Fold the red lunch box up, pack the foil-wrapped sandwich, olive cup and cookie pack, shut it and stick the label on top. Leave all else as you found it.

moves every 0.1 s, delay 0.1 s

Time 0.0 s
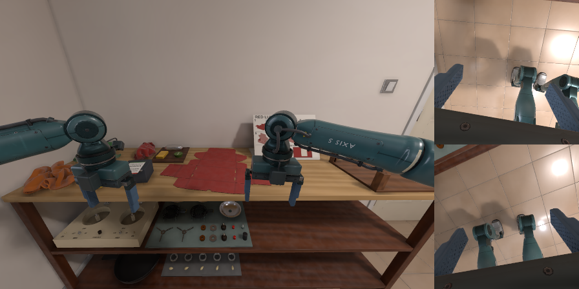C521 R537578335500600500599500486110e599535292 L434578329500600500599500485110e378535279 E508521

hold
R500498500 L500498500
R500493500e500493500 L500493500e500493500
R500486500e500485500 L500486500e500485500
R500479500e500479500 L500479500e500479500
R500474500e499477500 L500474500e500477500
R500472500e499476500 L500473500e501477500
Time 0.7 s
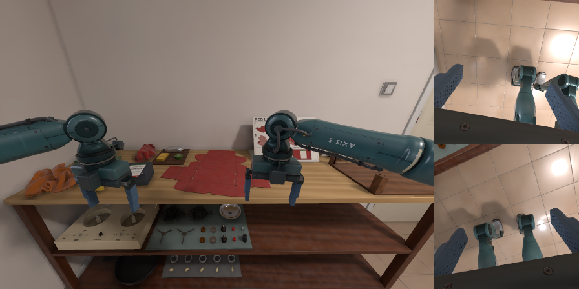C521 R538578335500600500599500486110e599535292 L434578329500600500599500485110e378535279 E508521

R500477500e499479500 L500477500e500479500
R500481500e500480500 L500480500e500481500
R500482500e500481500 L500482500e500481500
R500482500e500481500 L500483500e500481500
R500481500e500481500 L500481500e500481500
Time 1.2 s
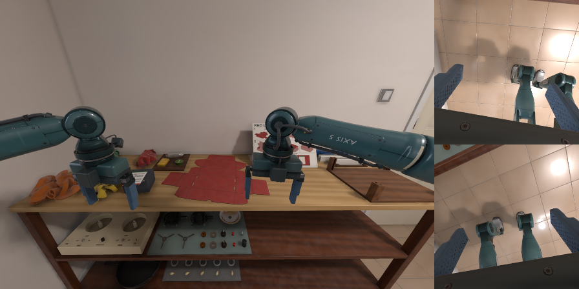C521 R537576335500600500599500486110e598534292 L434576329500600500599500485110e378535279 E508521

R500482500e500482500 L500481500e500481500
R500482500e500482500 L500481500e500481500
R500482500e500482500 L500482500e500482500
R500483500e500482500 L500483500e500483500
R500482500e500482500 L500483500e500483500
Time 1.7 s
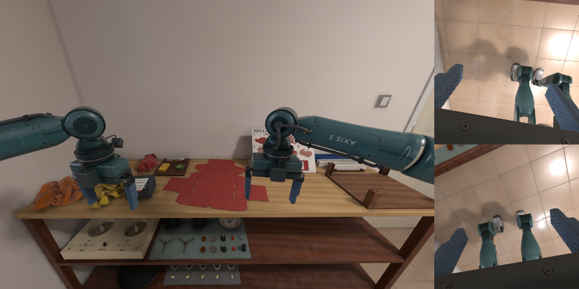C521 R537576335500600500599500486110e598534292 L434576329500600500599500485110e378535279 E508521

R500483500e500482500 L500483500e500482500
R500485500e501484500 L500486500e499483500
R500492500e501488501 L500491500e499486500
L500497500
hold
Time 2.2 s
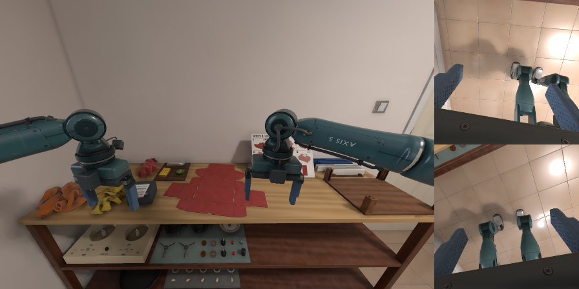C521 R537578335500600500599500486110e599535292 L434578329500600500599500485110e378535279 E508521

hold
hold
hold
B502501500
B509504500
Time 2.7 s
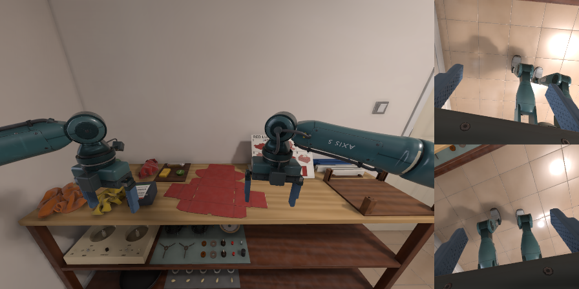C521 R537579335500600500599500486110e599536292 L434579329500600500599500485110e378536279 E508521

B520509499
B531514499
B540519499
B548522499
B554525498
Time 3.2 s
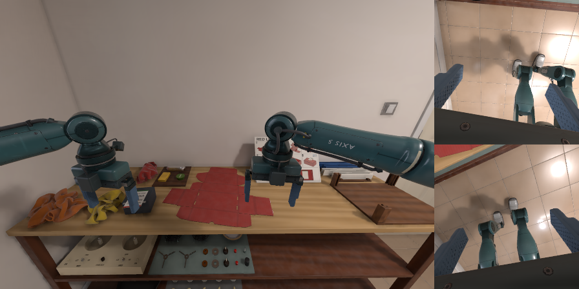C521 R537579335500600500599500486110e599536289 L434579329500600500599500485110e379536277 E508521

B559527498
R500500501 B562528498
B563528498
B563528498
B560528498
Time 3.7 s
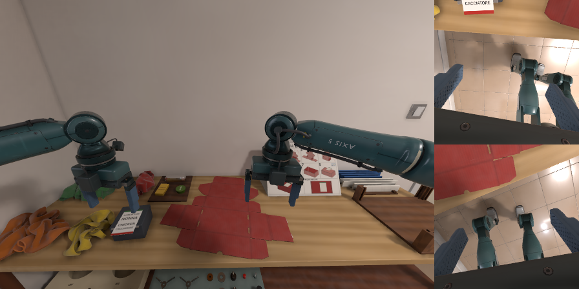C521 R537579335500600500599500486110e600536288 L434579329500600500599500485110e379536275 E508521

B555525499
B549522499
B541519499
B532515499
B521510499
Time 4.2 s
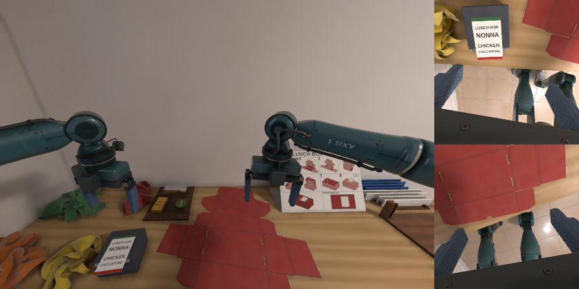C521 R537579335500600500599500486110e599536290 L434579328500600500599500485110e378536277 E508521

B511505499
hold
hold
hold
hold
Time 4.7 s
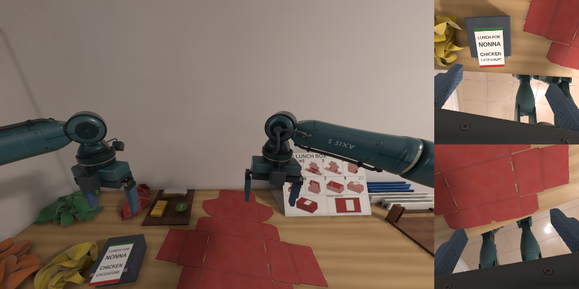C521 R537579335500600500599500486110e599536292 L434579329500600500599500485110e378536279 E508521

hold
E499503
E492521
E482550
E473576
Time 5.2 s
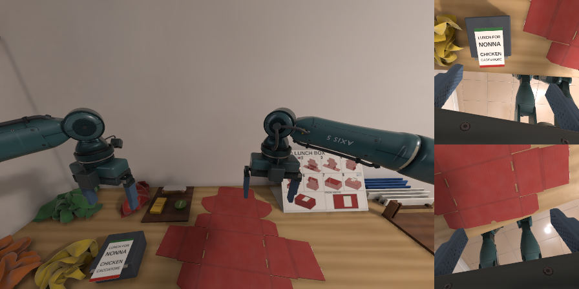C523 R536578336500600500599500487110e598535293 L433578328500600500599500487110e377535277 E507523

E470585
E475569
hold
hold
hold
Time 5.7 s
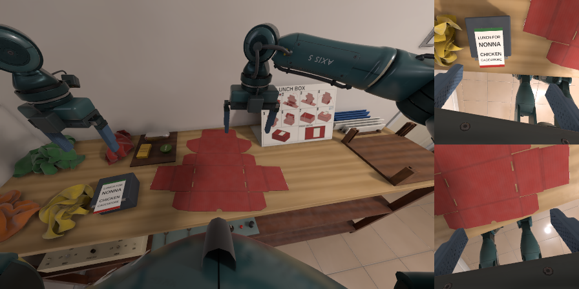C543 R523571340500600500600500499110e589528305 L421571319500600500600500499110e372528263 E500543

hold
hold
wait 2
R502512494500500500466 L511521516510514500460
R504524489 L523540532520528501460
R506531487 L531545536525534501460
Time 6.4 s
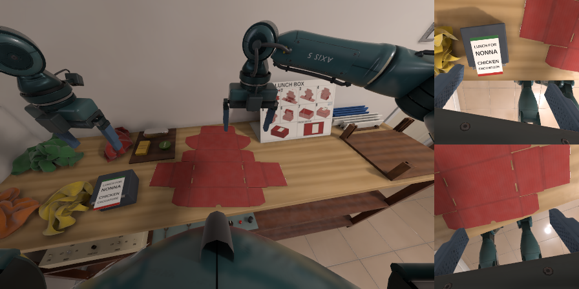C544 R523574338500600500600500500103e590529306 L424577323500600509599501487103e372529263 E500544

R506530487 L534538534526535501460
R506529486 L535529530527536501460
R506529486 L536522526528536501460e500511503
R506530486 L537514522528535501460e499509501
R505530486 L537507518528533501460e498509500
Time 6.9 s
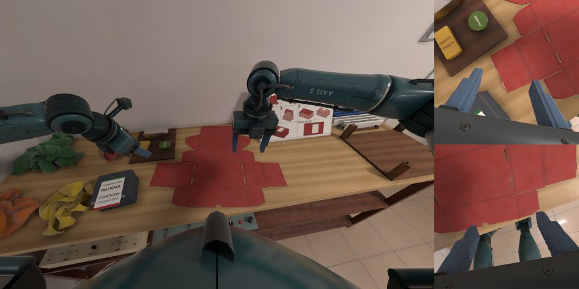C544 R526590332501600500600499500076e596536304 L442593338517586548573522436058e373535266 E500544

R505529486 L535502514528532502460
R506529487 L533499511528531502460
R506529487499500501500 L530497507528530504464
R505528487 L525496505528528505500
R504522489 L519497503528526506500
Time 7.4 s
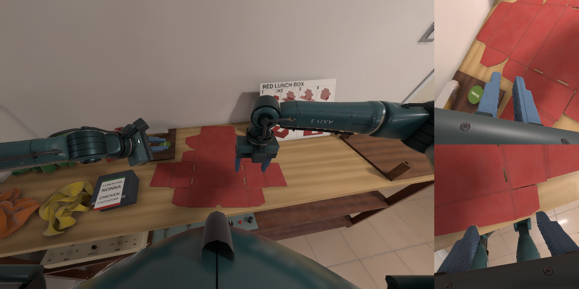C544 R529606325500600500600500500076e600544302 L458594344547558566531560426013e372541267 E500544

R503515493 L514499501527524508500
R501507497 L510501497527524510500
L510501494526524512500
L509503490526525514500
L509504488526526516500
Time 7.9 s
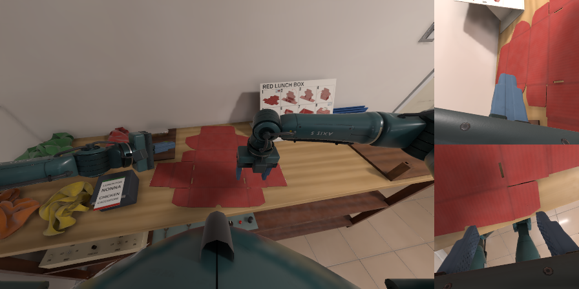C544 R530611322500600500600500500076e602547300 L465594343569536563491590458000e371548264 E500544

L508506486527527517500
L507506485527528518500
L504507484527528518500
L503507484529528518500
L500507485529528518500
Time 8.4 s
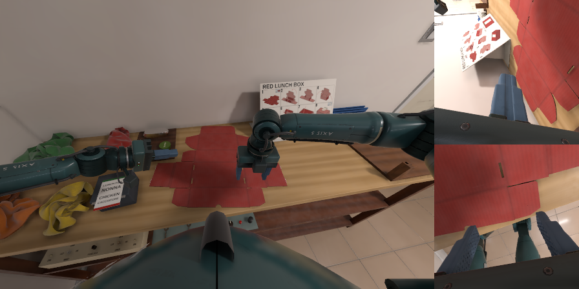C544 R530611322500600500600500500076e602547300 L468597335585534541456588518000e371551263 E500544

L499505487530529519500
L496502490531530518500
L494501491531531517500
L492500492531532517500
L491498494531532517500
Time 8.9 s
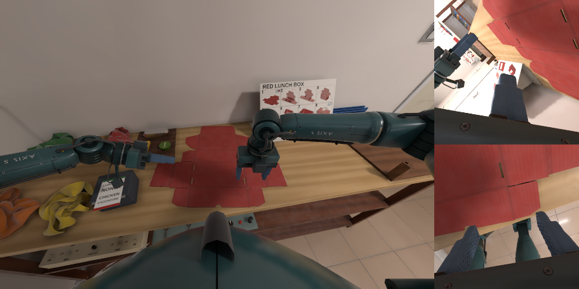C544 R530611322500600500600500500076e602547300 L466599329588546516462545581000e372551264 E500544

L490499493530533516500
L490501491529534516500
L490504489526535516500e504493511
L491506489525537517500e506490515
L490507489523538517500e506492514
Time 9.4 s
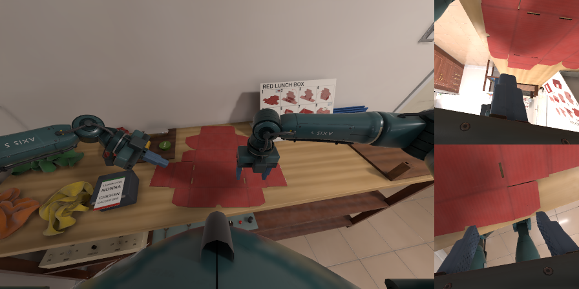C544 R530611322500600500600500500076e602547300 L461600324574567494516491598000e373549269 E500544

L489508489522538518500e508493516
L488508490520539519500
L489507492519539520500
L489506495518539520500
L490504498518539521500
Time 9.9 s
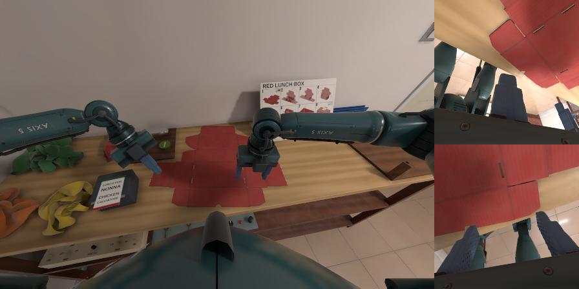C544 R530610322500600500600500500076e602547300 L455603320539591484579476556000e377545277 E500544

L492501501518539522500
L496501505517536521500e516488521
L508515509512523515500e521494525
L519528512506509508500
L516524509502501503500
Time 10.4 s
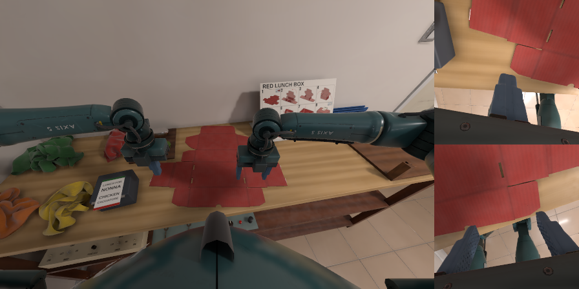C544 R530611322500600500600500500076e602547301 L455607322501600499600499500000e386540288 E500544

L507510504
L501501500
L500500499
hold
hold
R489514515e485504509 L497513498
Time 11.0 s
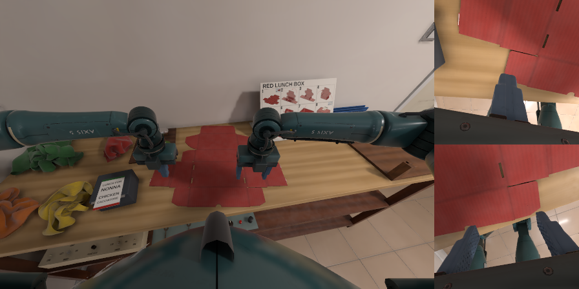C544 R530610322500600500600500500076e602547300 L458612324500600500600500500000e390542293 E500544

R477528530e470512517 L495526496
R471537538e460518520 L493533496
R471537538 L493532496
R474539536 L494532495
R477541530501499500500 L496532495
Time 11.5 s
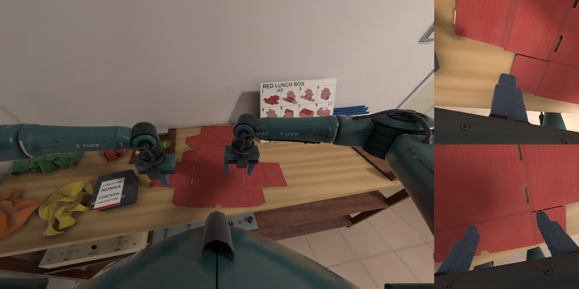C544 R520624336500600499600500500076e588554307 L456624322500600500600500500000e389547292 E500544

R486536519 L497532497
R494527508 L499531498
R499520502 L500525499
R499516500 L500517500
R500514500 L500508500
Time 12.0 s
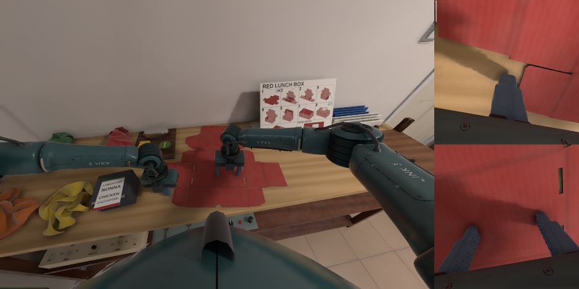C544 R513639345501600500600499500076e576562310 L454640321500600500600500500000e390555292 E500544

hold
hold
L505503501
L509502501
L514501501
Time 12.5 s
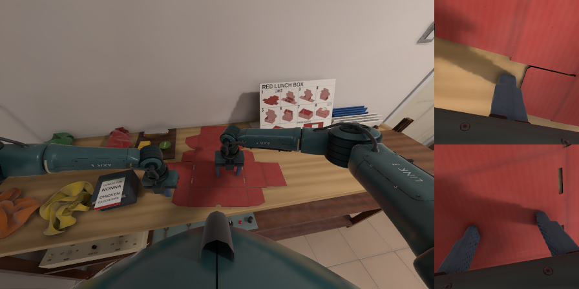C544 R513639346501600501600499500076e576563311 L454641321500600500600500500000e391556293 E500544

L513501501
L508499502
L507496502
L507491502
L509486502
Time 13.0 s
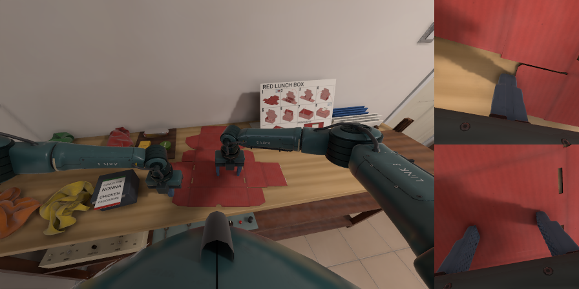C544 R513639345501600500600499500076e577562310 L458640321499600500600501501000e393556295 E500544

L511483502
L514481502
L520480502
L524482502
L526489502500500495500
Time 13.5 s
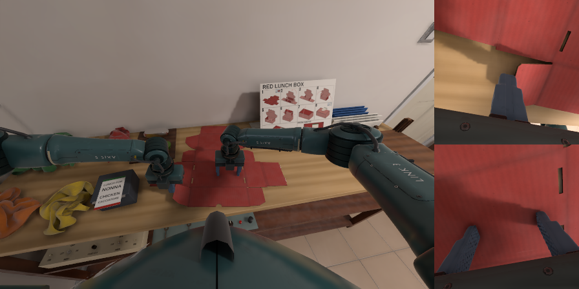C544 R513639346501600501600499501076e577562311 L461632321498600500600502501000e394553297 E500544

L526498502500501492500e508500506
L524503502500500492500
L525501502500500492500
L527505502500500492500
L526510502500500492500
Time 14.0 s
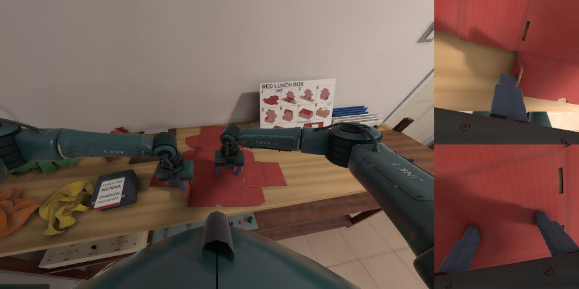C544 R513639345501600500600499501076e576562311 L473629321509600500600491500000e398553300 E500544

L522515502500500492500
L517518502500500493500
L512519502500500494500
L508517502500500495500
L504513501
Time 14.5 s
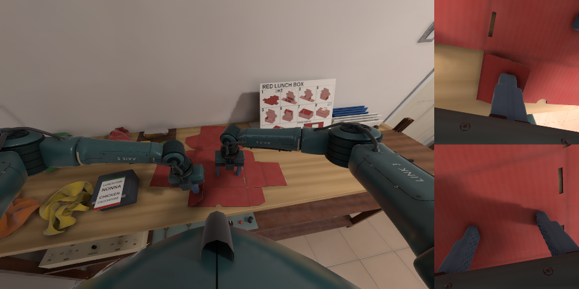C544 R513639345501600500600499501076e576562310 L483636321521598500598479500000e402559301 E500544

hold
L496493501500500501500
L491480501499500504500
L482470501499500507500
L474467503500500508500
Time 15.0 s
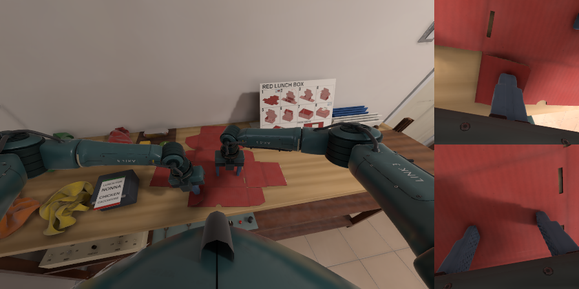C544 R513639345501600500600499501076e576562310 L483635321522598500598478500000e401559301 E500544

L462469515500500507500
L453475529499500506500
L456490546499500505500
L465503558500500504500e507495506
L473513564500500505500
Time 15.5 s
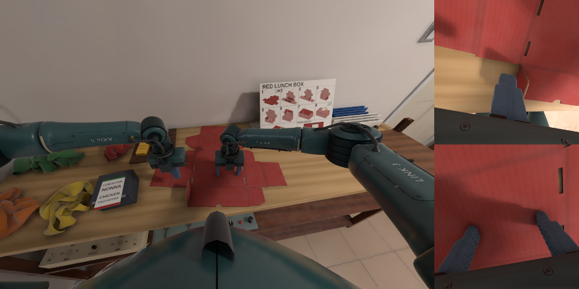C544 R513639346501600501600499501076e576562311 L464621332510599500599490500000e394549297 E500544

L478519564500500505500
L486532560500500505500
L493541554501500504500
L498539539501500504500
L501529526
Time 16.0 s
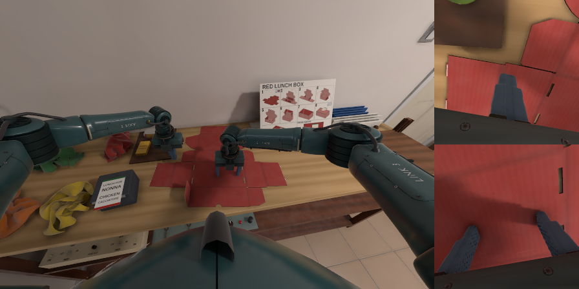C544 R513639345501600500600499501076e576562310 L455633362503600499600497500000e408555306 E500544

L506517513
L509509505
L511503502500500501500
L511501502
L507499502
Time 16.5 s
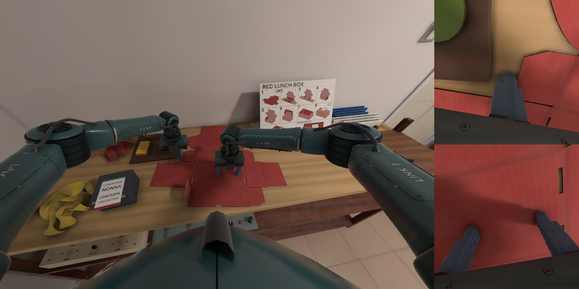C544 R513639345501600500600499501076e576562310 L457641368500600500600500500000e418560309 E500544

L505496502
L505492501
L506489501
L509486501
L513483501
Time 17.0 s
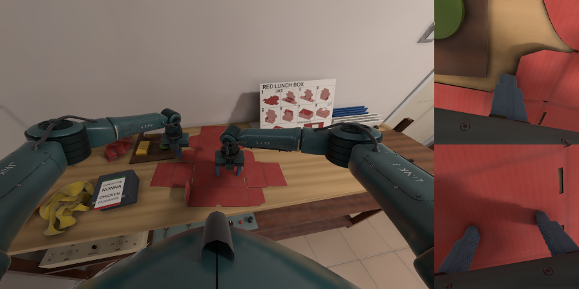C544 R513639345501600500600499500076e576562310 L458638368499600500600501500000e419558310 E500544

L518482501
L522484501500500498500
L524491501500501495500
L524498502500501493500
L526504502500500492500
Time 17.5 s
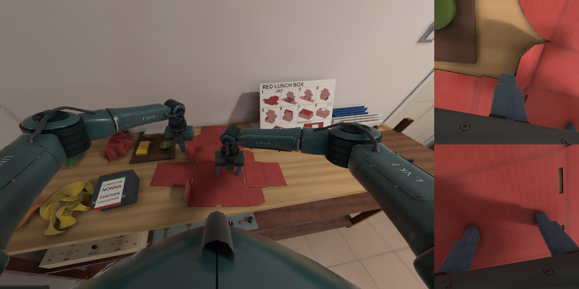C544 R513639346501600501600499500076e576563311 L465628368500600500600500500000e420554311 E500544

L529508502500500491500
L530515502500500492500
L527522502499500493500
L523525502499500493500
L518519502500500492500
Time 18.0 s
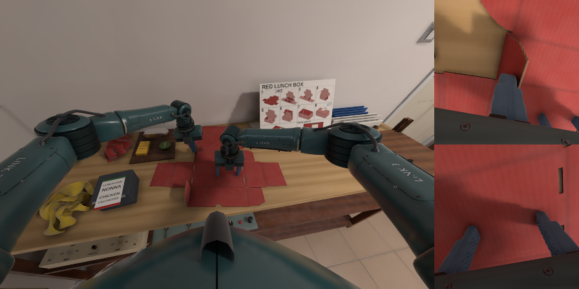C544 R513639345501600501600499500076e576562310 L478630368514599500599486500000e425558311 E500544

L512519501501500493500
L508518502501500495500
L504515501
hold
L496494501499500502500
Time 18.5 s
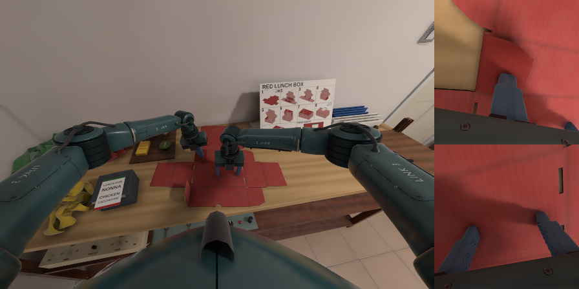C544 R513639345501600500600499500076e576562310 L485638368524597500597476500000e427564311 E500544

L491480501499500504500
L483470502500500506500
L478469501500500508500
L483480501
L493493501499500502500
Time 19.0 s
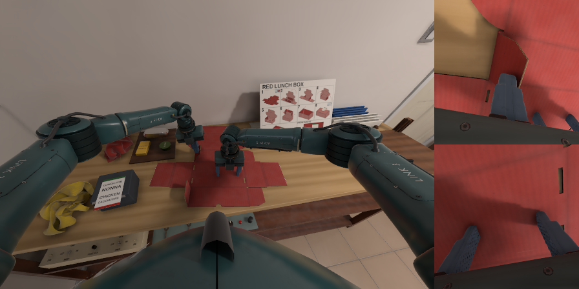C544 R513639346501600501600499500076e576562310 L478628368516599501599484500000e423557311 E500544

hold
hold
hold
hold
L501503502
L501504503
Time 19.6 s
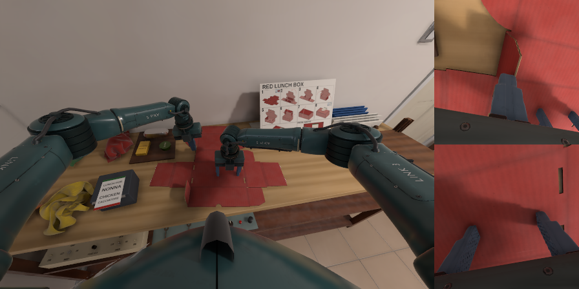C544 R513639345501600501600499500076e576562310 L477626368514599500599486500000e422556311 E500544

hold
hold
R500500500 L501496503500500500540
R502486500499500501460 L505491501500501501540
R513474503500500501460 L512491492501506502540
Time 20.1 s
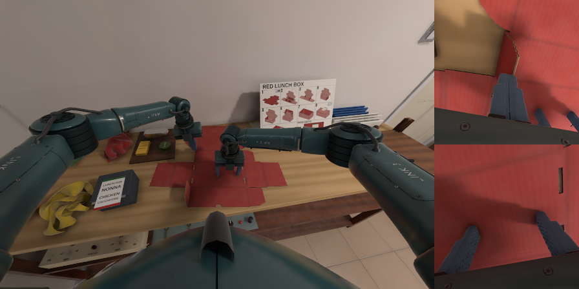C544 R513638345501600500600499501076e576562310 L477625368514599500599486500004e423555311 E500544

R526471506500500500460 L519496481501512503540
R534481511500500500460 L521501477501515504540
R537491515500500500460 L521505478501516505540e509496503
R539496516500500500460 L519509478501516505540e510498503
R539497517500500500462 L518513478501516504540e509501502
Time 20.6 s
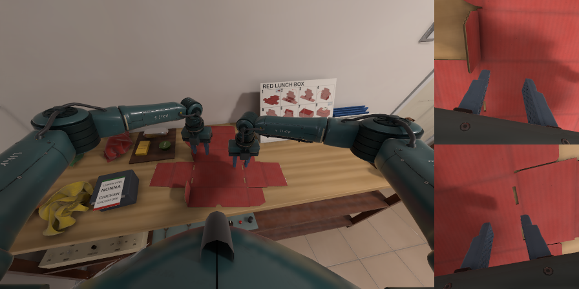C544 R528628350500600500600500501033e587556307 L487624359508600499597492477049e425553312 E500544

R538499520 L515518479501516504540
R535502523 L512522482500515504538
R532506527 L509526486500513503500
R528511529 L506528490500510503500
R521520527 L503523495
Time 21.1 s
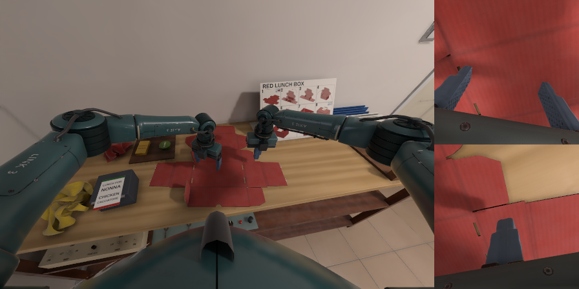C544 R546629361500600500600500500000e594556305 L493634349501600499588499453094e430555312 E500544

R516528522 L501517499500502500500
R508527512 L500514500
R502520505 L500514500501500500500
R500511501 L500513500
hold
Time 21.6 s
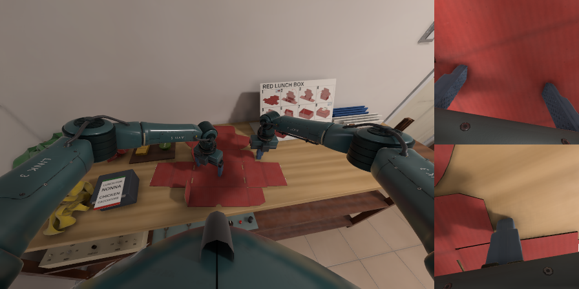C544 R552639369500600500600500501000e588562307 L494640349501600500587500450100e433560313 E500544

hold
R496503502 L500514500
R491502502 L500515500
R487502502 L500516500
R488501502
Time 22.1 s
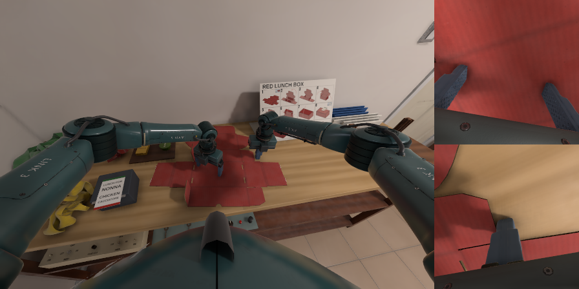C544 R550639370500600500600500500000e587562307 L494640349500600500587500450100e433560313 E500544

R493499502
R493496502500500501500
R492492501
R491488501
R488484501
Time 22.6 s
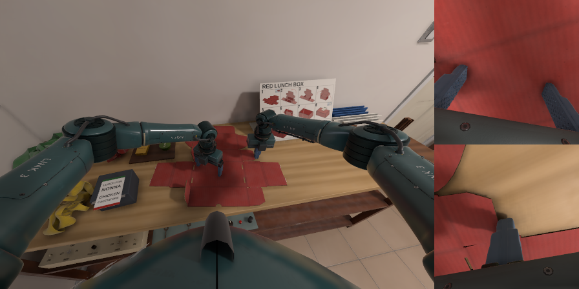C544 R549637370502600500600498500000e586561308 L494640349500600500587500450100e432560313 E500544

R485482502
R480481502
R476484501
R474491501500500505500
R474499501500500508500
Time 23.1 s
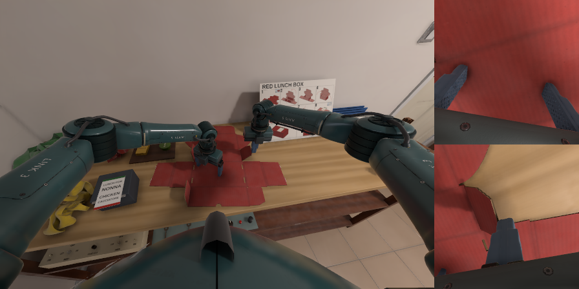C544 R543627370501600500600499500000e585557309 L494640350500600500587500450100e432560313 E500544

R475503501499500508500
R475502502500500508500
R473506502500500508500
R474511502500500508500
R478516502499500508500
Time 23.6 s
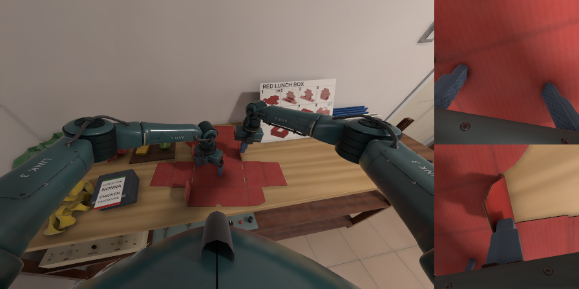C544 R529628369487599500599513500000e581559310 L494640349500600500587500450100e433560313 E500544

R483519501500500507500
R488520501500500506500
R492518501500500505500
R496514502
hold
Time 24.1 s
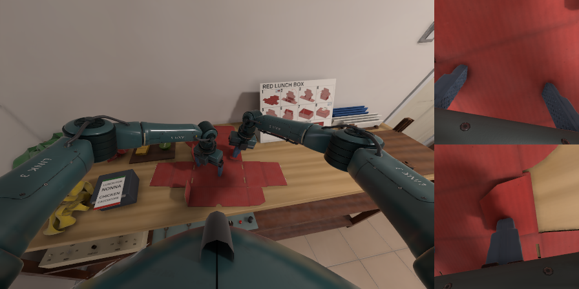C544 R522636369476597500597524500000e578565309 L494640349500600500587500450100e433560313 E500544

R504494502499500498500
R509481502499500496500
R518471502500500493500
R523468502500500491526
R520471505500500487500
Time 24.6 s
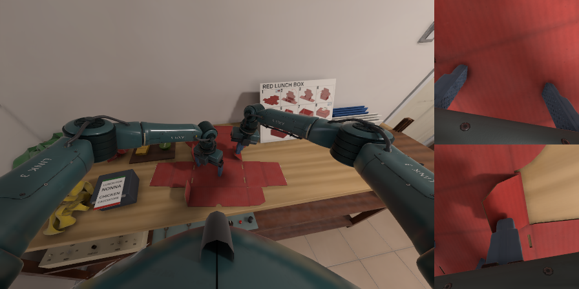C544 R527628369483599501599517500000e580561310 L494640349500600500587500450100e433560313 E500544

R512476508499500484500
R505487507499500488500
R502496504
hold
hold
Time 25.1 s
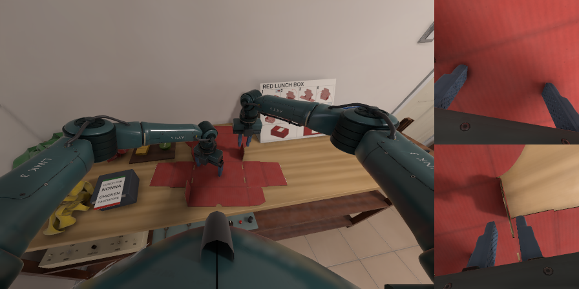C544 R531619371500600500600500500026e577553312 L494640349500600500587500450100e433560313 E500544

hold
hold
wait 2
R501504503
hold
hold
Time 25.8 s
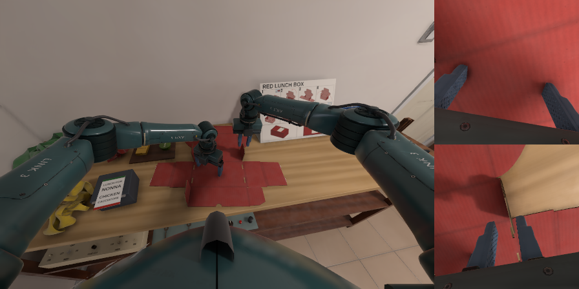C544 R531619371500600500600500500026e577553312 L494640349500600500587500450100e433560313 E500544

hold
R503505503
R505509505500499500492
R504518504
R501525503500500500478
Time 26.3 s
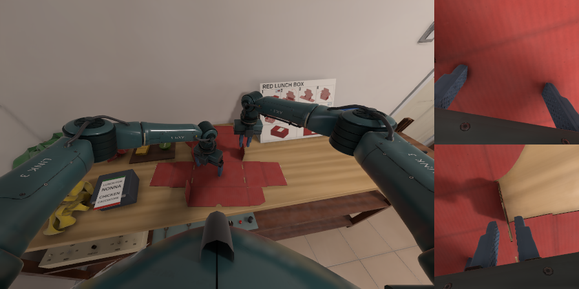C544 R533621372500600500600500500018e577554312 L494640349500600500587500450100e433560313 E500544

R500525502
R500518502
R501513501
hold
hold
R504513501500500499500
